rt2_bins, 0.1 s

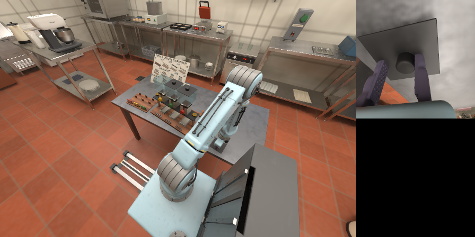R -56 -389 23, -1 0 -100, -15 -99 0, 42. Base. Camera -20 118 778, 34 -55 -76, -85 -52 0

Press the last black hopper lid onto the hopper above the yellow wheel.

0 128 128 128 128 128 128 106 128 128 128
